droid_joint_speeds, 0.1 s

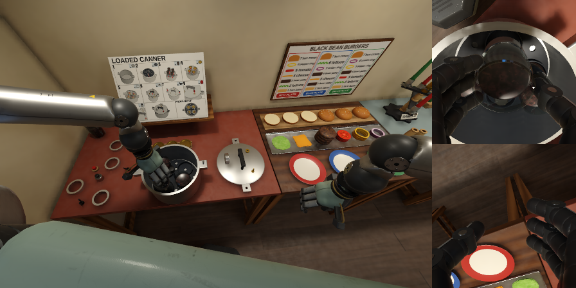R joints 106 65 -126 135 -70 -10 70, 355 -296 1009, 1 0 -100, 6 100 1, 45, tips 0 -30 145, 23 32 147, 0 32 147, -23 33 147. L joints 103 59 -125 126 -67 -8 34, 392 295 987, -1 0 -100, 49 87 0, 58, tips 0 38 145, 23 -30 146, 0 -37 147, -23 -30 146. Torso joints 873. Base. Camera 128 12 1592, 59 10 -80, 16 -99 0

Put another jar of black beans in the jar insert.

[0.00, 0.01, 0.00, 0.00, 0.00, 0.00, -0.01, 0.64, 0.000, 0.000, 0.000, 0.000, 0.000, 0.000, 0.000, 0.000, 0.000, 0.000, 0.000, 0.000, -0.32, -0.10, -0.01, -0.22, 0.22, -0.18, -0.14, 0.66, 0.000, 0.000, 0.000, 0.000, 0.000, 0.000, 0.000, 0.000, 0.000, 0.000, 0.000, 0.000, -0.001, 0.000, 0.000, 0.00]
